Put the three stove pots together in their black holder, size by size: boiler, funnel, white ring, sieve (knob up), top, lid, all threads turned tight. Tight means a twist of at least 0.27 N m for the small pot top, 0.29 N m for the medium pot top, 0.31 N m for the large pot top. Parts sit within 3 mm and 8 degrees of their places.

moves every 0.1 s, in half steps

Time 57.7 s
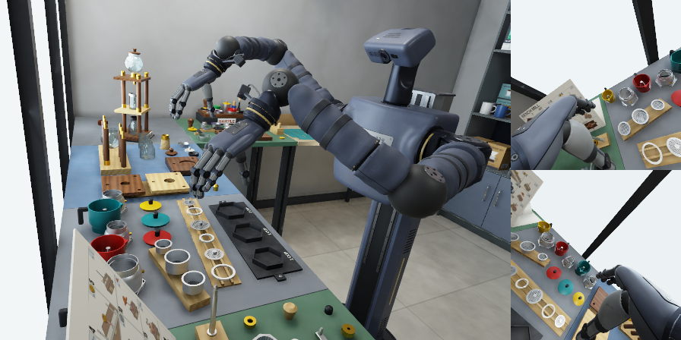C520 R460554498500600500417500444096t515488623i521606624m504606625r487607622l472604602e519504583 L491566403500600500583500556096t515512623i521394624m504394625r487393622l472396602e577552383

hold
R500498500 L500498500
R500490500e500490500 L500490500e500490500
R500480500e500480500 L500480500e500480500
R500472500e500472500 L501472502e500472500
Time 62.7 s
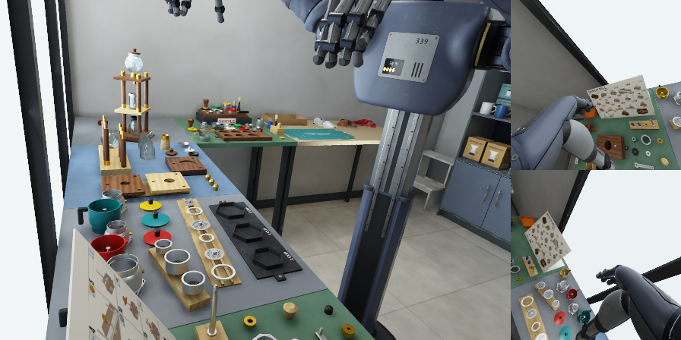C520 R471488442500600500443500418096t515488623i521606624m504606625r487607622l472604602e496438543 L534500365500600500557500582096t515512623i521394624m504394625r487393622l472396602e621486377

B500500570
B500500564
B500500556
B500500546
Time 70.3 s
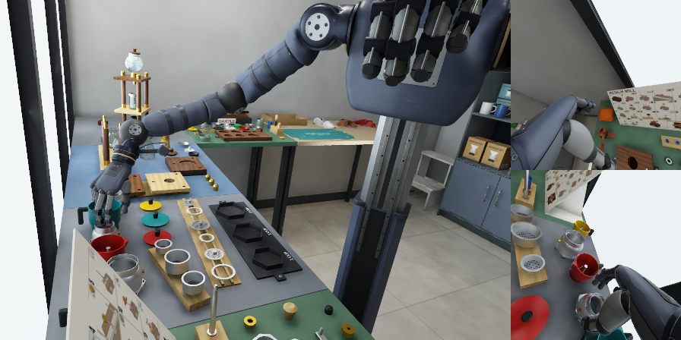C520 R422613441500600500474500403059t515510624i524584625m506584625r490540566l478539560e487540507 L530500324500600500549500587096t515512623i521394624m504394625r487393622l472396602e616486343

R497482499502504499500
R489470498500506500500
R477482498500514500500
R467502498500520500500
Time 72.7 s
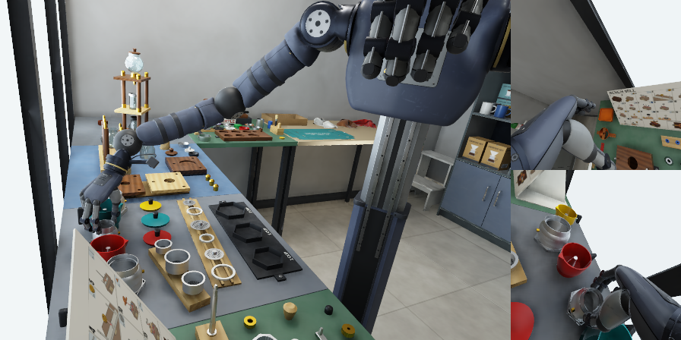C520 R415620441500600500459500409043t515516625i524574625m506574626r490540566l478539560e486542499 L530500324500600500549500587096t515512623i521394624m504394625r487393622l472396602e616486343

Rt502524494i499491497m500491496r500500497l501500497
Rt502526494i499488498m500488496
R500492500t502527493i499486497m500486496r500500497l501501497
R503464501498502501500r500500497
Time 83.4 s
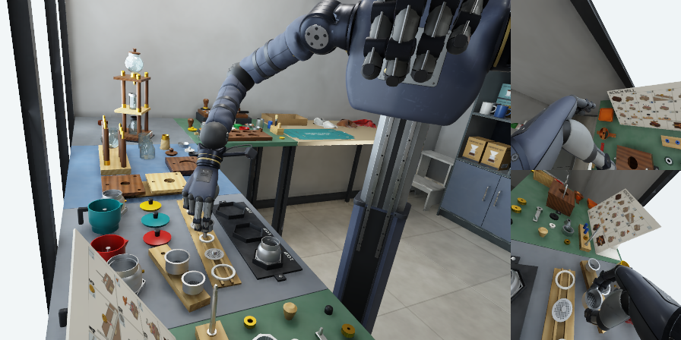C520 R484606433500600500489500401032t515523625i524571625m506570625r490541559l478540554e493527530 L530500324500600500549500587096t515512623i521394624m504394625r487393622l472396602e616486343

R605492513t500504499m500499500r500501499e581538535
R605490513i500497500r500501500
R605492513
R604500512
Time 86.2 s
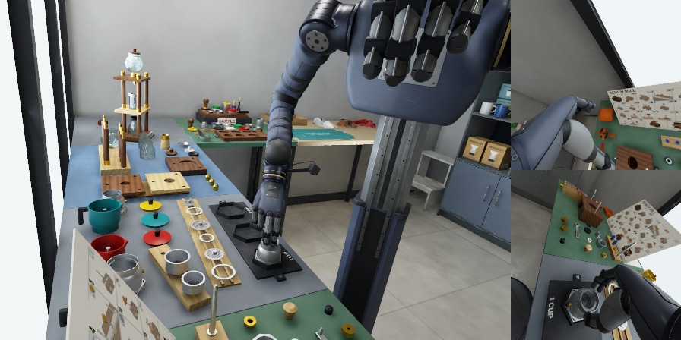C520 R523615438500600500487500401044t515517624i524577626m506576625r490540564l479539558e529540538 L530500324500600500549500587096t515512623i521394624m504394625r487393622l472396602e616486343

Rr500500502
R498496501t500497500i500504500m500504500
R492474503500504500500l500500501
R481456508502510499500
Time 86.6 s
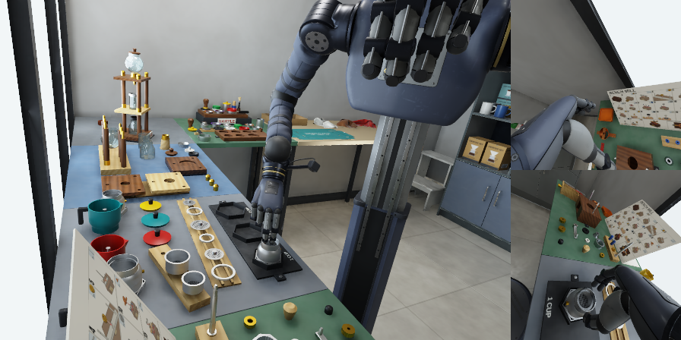C520 R522612439500600500486500401049t515515624i524579626m506579625r490540566l479539559e529539539 L530500324500600500549500587096t515512623i521394624m504394625r487393622l472396602e616486343

R460466515500520500500
R440490521500530500500
R432510524500536500500
R430520525500536500500
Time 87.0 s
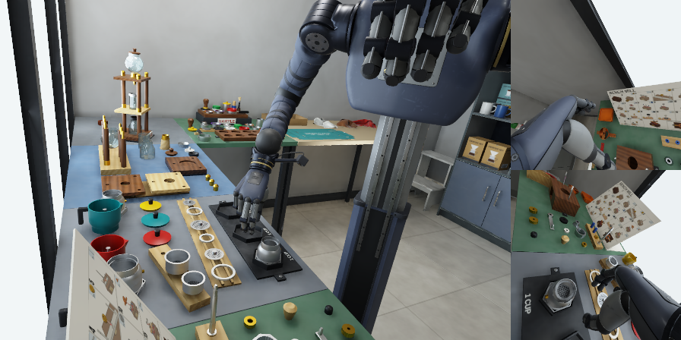C520 R509610444500600500463500407051t514514624i524580626m506580625r490540566l479539560e532538541 L530500324500600500549500587096t515512623i521394624m504394625r487393622l472396602e616486343

R429522524500536500500
R429522524501536502500
R430524525501536502500
R432526524500536500500
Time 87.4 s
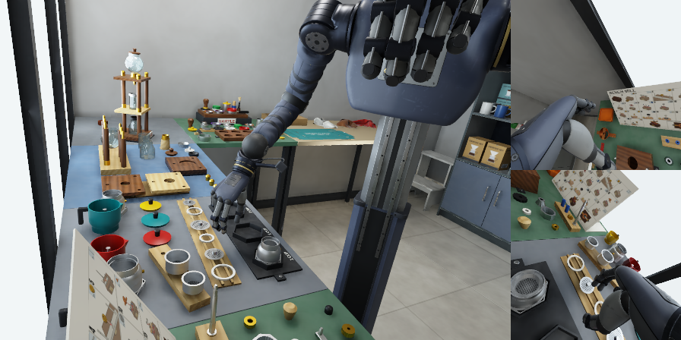C520 R494615449501600500440500420051t514514624i524580626m506580625r490540566l479539560e538541539 L530500324500600500549500587096t515512623i521394624m504394625r487393622l472396602e616486343

R434528523500536500500
R437530521501532502500
R451532516501524502500
R465532512501518502500
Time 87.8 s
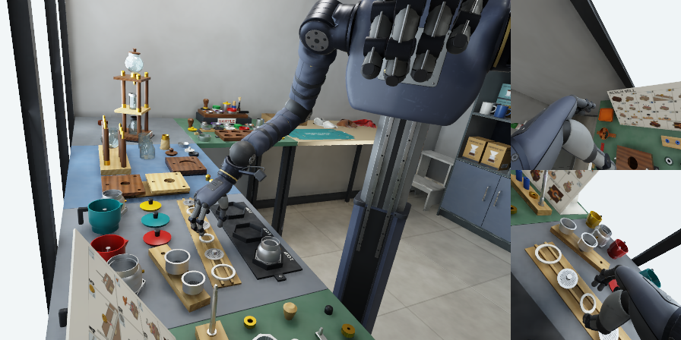C520 R481622453501600500424501435051t514514624i524580626m506580625r490540566l479539560e542547533 L530500324500600500549500587096t515512623i521394624m504394625r487393622l472396602e616486343

R483520507
hold
hold
hold
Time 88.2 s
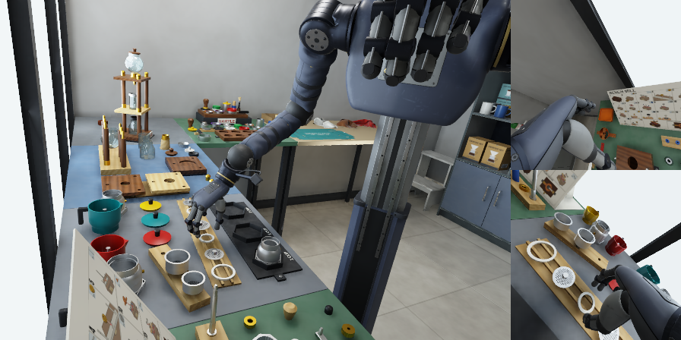C520 R480623453500600500422500437051t514514624i524580626m506580625r490540566l479539560e542549531 L530500324500600500549500587096t515512623i521394624m504394625r487393622l472396602e616486343

R500514500
R500526500
R500528500
R500522500
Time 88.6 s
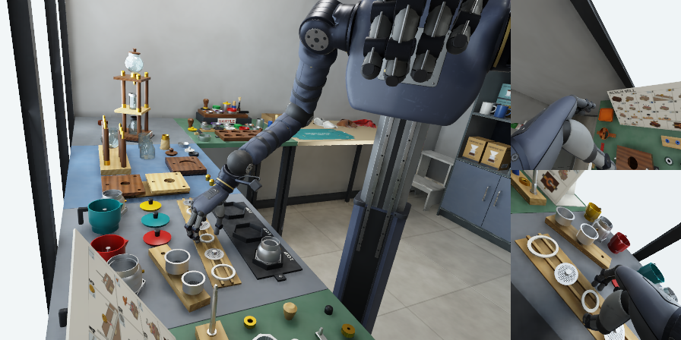C520 R480628454500600501423500437051t514514624i524580626m506580625r490540566l479539560e543550529 L530500324500600500549500587096t515512623i521394624m504394625r487393622l472396602e616486343

R500512500
hold
hold
Rt501505500i500495500m500496500
Rt501513500i500488500m500488500
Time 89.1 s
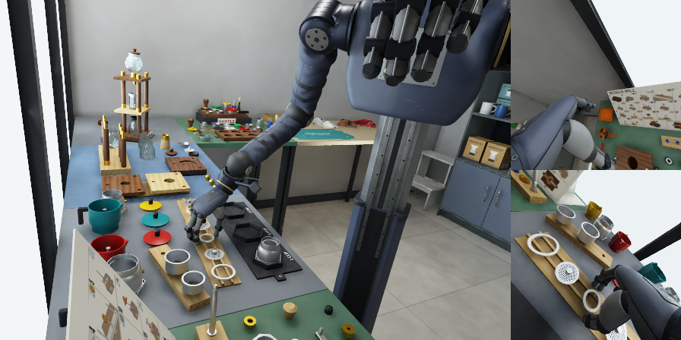C520 R480629454500600500423500437047t515516624i524578626m506578625r490540566l479539560e542550529 L530500324500600500549500587096t515512623i521394624m504394625r487393622l472396602e616486343

Ri500488500m500488500
Rt500503500i499498500m500499500
Rt500505499i499499499m500500499r500500498l500500498
Rr500500497
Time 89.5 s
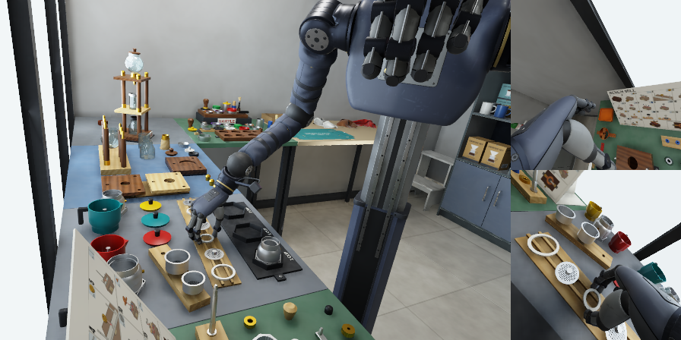C520 R480629454500600500423500437038t515520625i524574626m506574626r490540566l479539559e543550529 L530500324500600500549500587096t515512623i521394624m504394625r487393622l472396602e616486343

R503496501t500508499i500495499m500496499l501500497
R511474498498496501500m500495499r500500497
R523452492498490501500r500500497l501500498
R542448484500478500500m500496499l500500498
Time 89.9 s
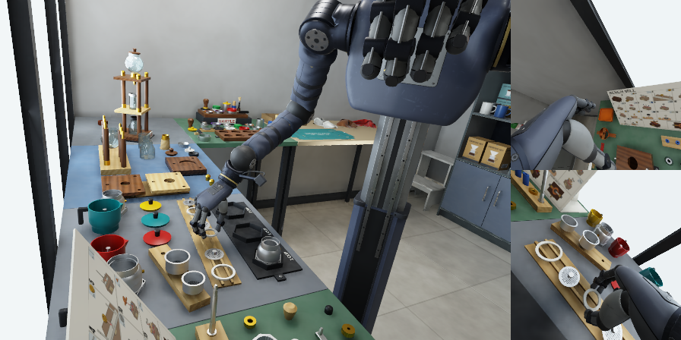C520 R484622452500600500426499433036t515521625i524573625m506572625r490540561l479539556e543548531 L530500324500600500549500587096t515512623i521394624m504394625r487393622l472396602e616486343

R559458477502468499500
R567468474499464498500m500497499r500501498l500501498
R570476475499464498500
R570480475500466500500
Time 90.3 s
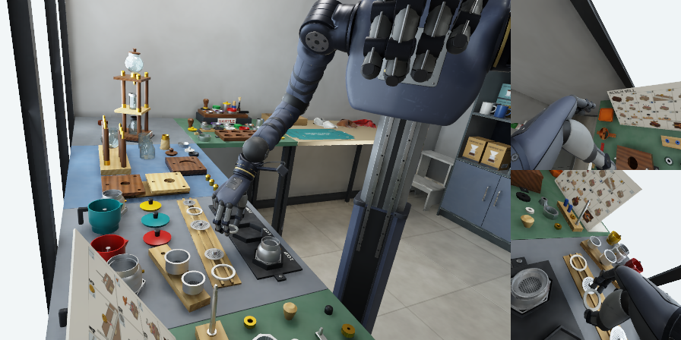C520 R498616447500600500446500416037t515521625i524573625m506572625r491541559l479540554e539542538 L530500324500600500549500587096t515512623i521394624m504394625r487393622l472396602e616486343

R570480475500466500500
R570480475500464500500
R567482474499464498500
R565488475499466498500t502507499r499501499
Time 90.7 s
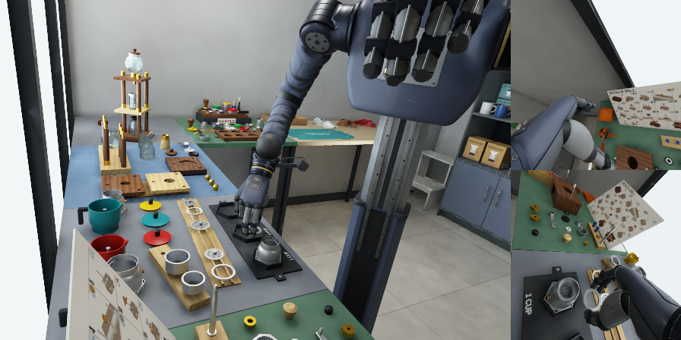C520 R512612442500600500467500405037t515521625i524573625m506572625r491541559l479540554e533539540 L530500324500600500549500587096t515512623i521394624m504394625r487393622l472396602e616486343

R562492478500468500500
R550502481500474500500
R536510485499482498500
R519510492
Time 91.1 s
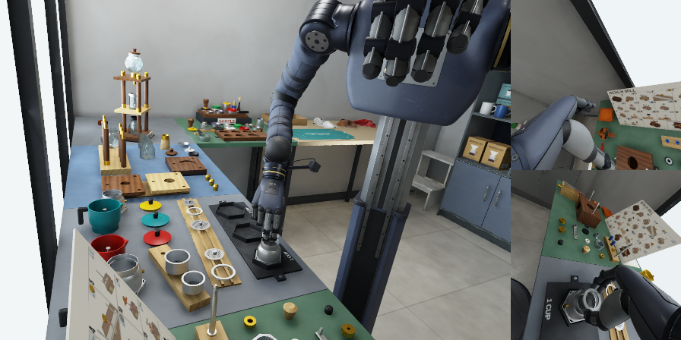C520 R523612438500600500487500401037t516521625i524573625m506572625r490542559l479540554e529540538 L530500324500600500549500587096t515512623i521394624m504394625r487393622l472396602e616486343

R506504498500498500500
hold
hold
R498504501
R498508504
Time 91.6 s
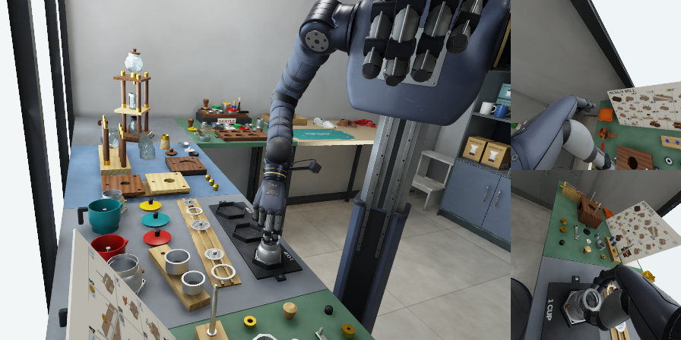C520 R523613438500600500487500401037t516521625i524573625m506572625r490542559l479540554e529541538 L530500324500600500549500587096t515512623i521394624m504394625r487393622l472396602e616486343

R499510503
R500508500
R500504500
R500502500t500508499m500498500
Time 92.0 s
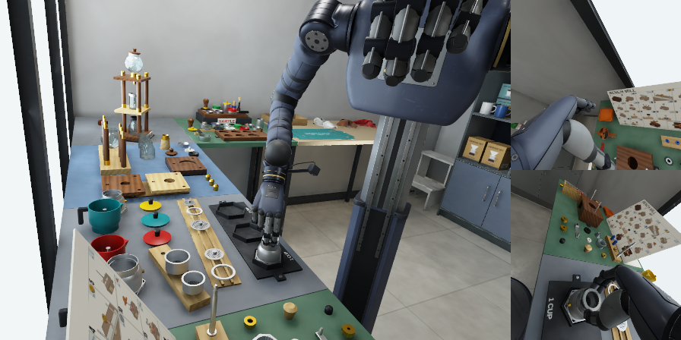C520 R523615438500600500487500401037t516521625i524573625m506572625r490542559l479540554e529541538 L530500324500600500549500587096t515512623i521394624m504394625r487393622l472396602e616486343

hold
R500500500
Rt500505499i499497500
Rt500502500i500499500m500499500
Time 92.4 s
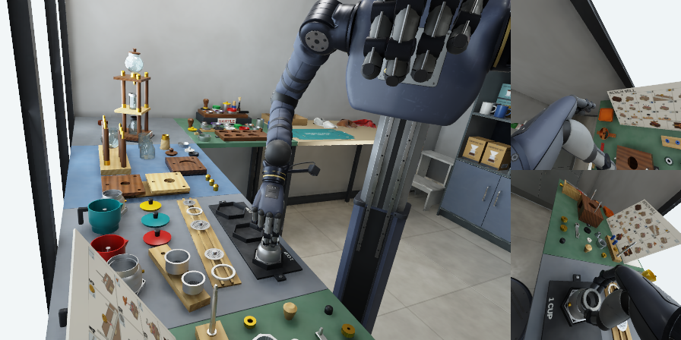C520 R523615438500600500487500401037t515521625i524573626m506573626r490542559l479540554e529541538 L530500324500600500549500587096t515512623i521394624m504394625r487393622l472396602e616486343

Rt500499500i500501500m500501500
Rt500498500i500502500m500502500
Rt500497500i500503500m500504500
Rt501495500i500504500m500504500
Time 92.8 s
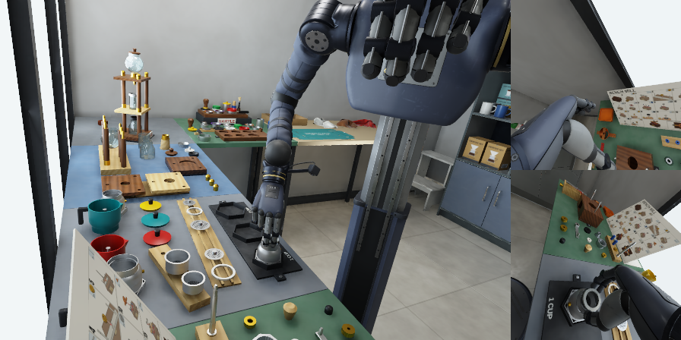C520 R523615438500600500487500401041t515519625i524575626m506575626r490542559l479540554e529541538 L530500324500600500549500587096t515512623i521394624m504394625r487393622l472396602e616486343

Rt500495500i500504500m500504500r500499503l500500502
Rr500499505l500499504
hold
Rr500499504l500499504
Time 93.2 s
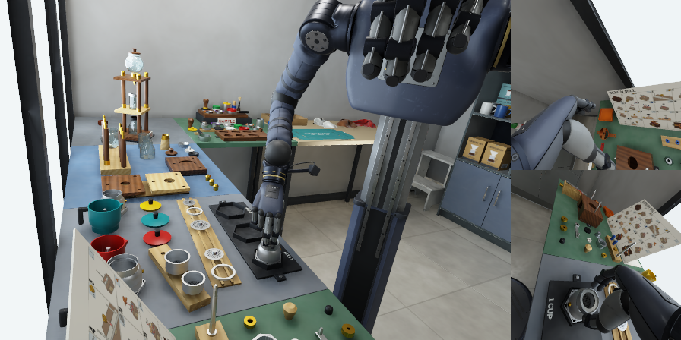C520 R523615438500600500487500401049t515514625i524579626m506579626r490541563l478539557e529541538 L530500324500600500549500587096t515512623i521394624m504394625r487393622l472396602e616486343

Rt500500499r500500502l500500502
Rr500500502
Rl501500501
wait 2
R494472506500502500500t500508500i499490499m500491499
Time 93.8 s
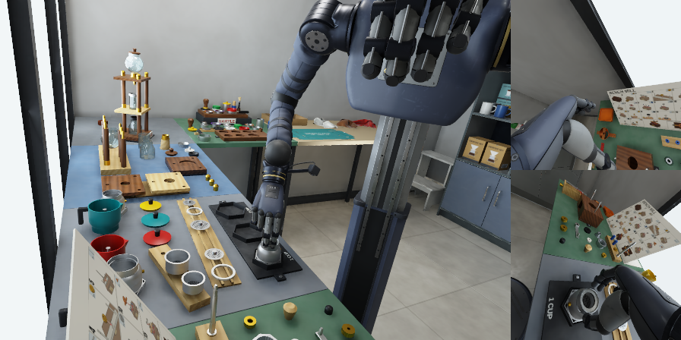C520 R523615438500600500487500401049t515514624i524579626m506579626r490540566l479539560e529541538 L530500324500600500549500587096t515512623i521394624m504394625r487393622l472396602e616486343

R485450517500506500500t500512501i499487500m500487500
R462458540500512500500t500512501m500488500
R440482562502520499500t500505500i500495500m500495500
R431498573500524500500t500504500i500498500m500498500
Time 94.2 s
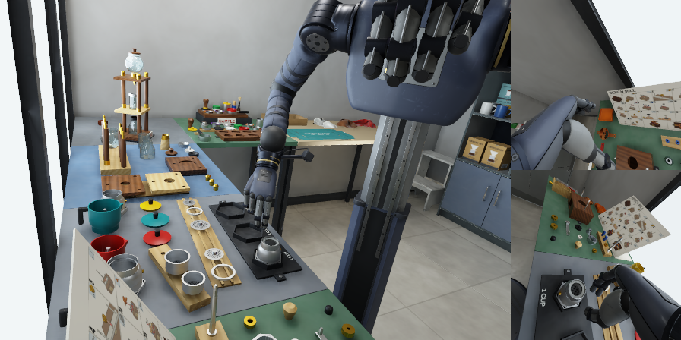C520 R515607446500600500478500402025t515526625i523566626m506566626r490541566l479539560e527532545 L530500324500600500549500587096t515512623i521394624m504394625r487393622l472396602e616486343

R429510574500524500500t500503499i500497499m500497499l500500499
R429514574500524500500t500502500i500499500m500499500l500500499
R431514573500524500500l501500500
R431514573501524502500l500500501
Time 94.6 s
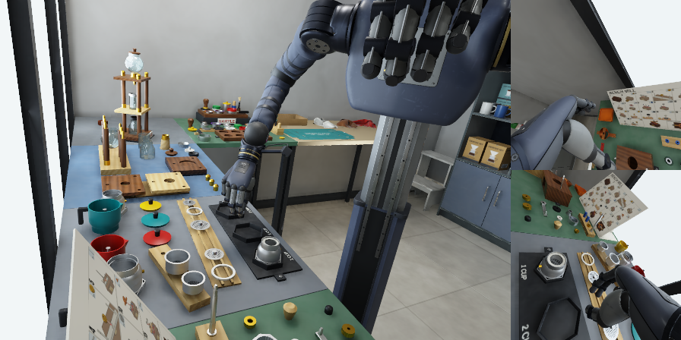C520 R500609462501600500461500408022t515528624i523565625m506565625r490540566l479539559e527521551 L530500324500600500549500587096t515512623i521394624m504394625r487393622l472396602e616486343

R431514573501524502500
R429514574500522500500e501474512
R429514574500524500500e514490507
R431514573501524502500e524502503
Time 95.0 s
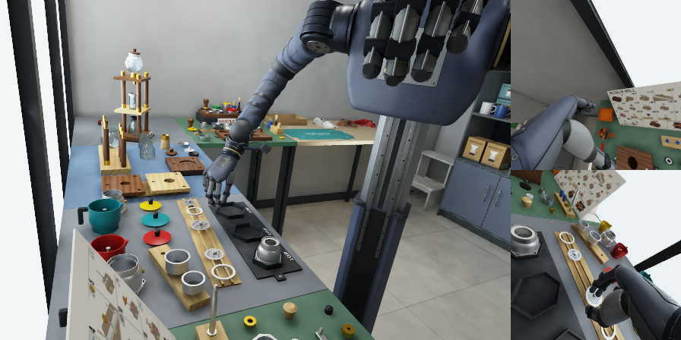C520 R484613478501600499445500416022t515528625i523565626m506565625r490540566l478539560e528515554 L530500324500600500549500587096t515512623i521394624m504394625r487393622l472396602e616486343

R431514573501524502500e517504500
R431514573501524502500e503500501
R431514573500524500500e490498499
R431518570500522500500e479498497
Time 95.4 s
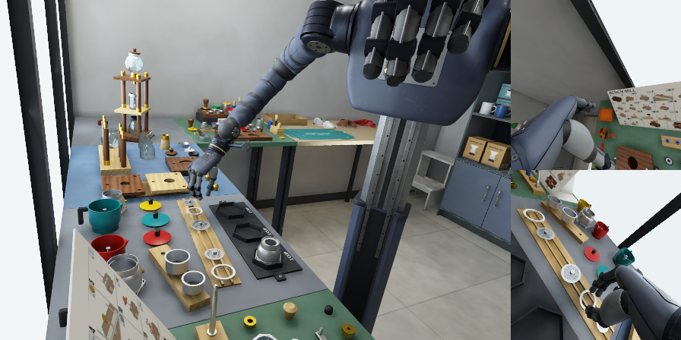C520 R469616494500600500431500428022t515528625i523565626m506565625r490540566l478539560e528515554 L530500324500600500549500587096t515512623i521394624m504394625r487393622l472396602e616486343

R437522564500520500500e465496495
R453526548500516500500e458494492
R472528533500512500500e457492490
R485518517501506502500e476498492
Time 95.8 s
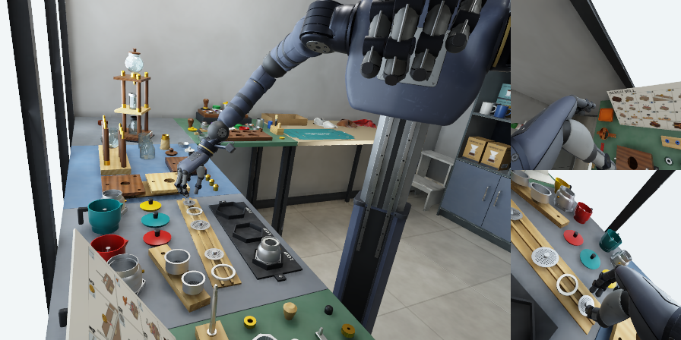C520 R459620505501600499423500436022t515528625i523565626m506565625r490540566l478539560e518513552 L530500324500600500549500587096t515512623i521394624m504394625r487393622l472396602e616486343

Re496502498
hold
hold
hold
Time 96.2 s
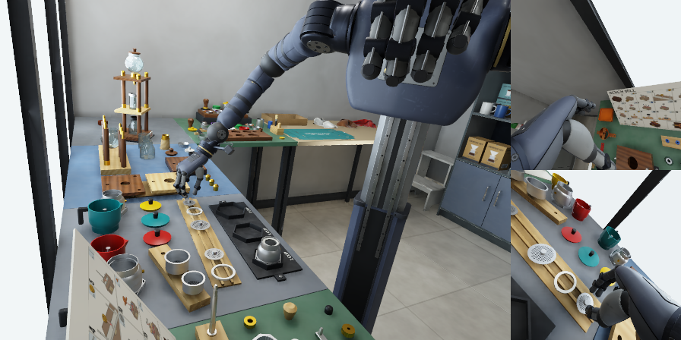C520 R458622506500600500422500437022t515528625i523565626m506565625r490540566l478539560e517513552 L530500324500600500549500587096t515512623i521394624m504394625r487393622l472396602e616486343

hold
R499514498
R499526498
R500528500
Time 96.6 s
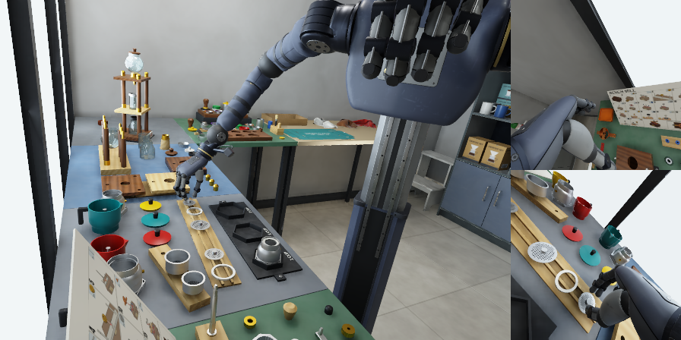C520 R458624506500600500422500437022t515528625i523565626m506565625r490540566l478539560e515514551 L530500324500600500549500587096t515512623i521394624m504394625r487393622l472396602e616486343

R501522502
R498512501
hold
hold
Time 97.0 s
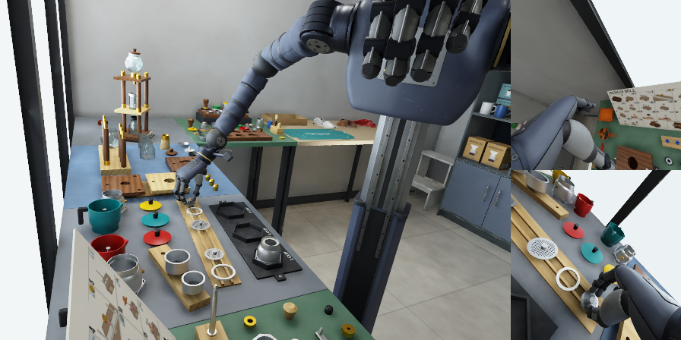C520 R457628506500600500422500437022t515528625i523565626m506565625r490540566l478539560e511514549 L530500324500600500549500587096t515512623i521394624m504394625r487393622l472396602e616486343

hold
Rt499505500i500495500m500495500
Ri500494500
Rt500506500i500499500m500494500
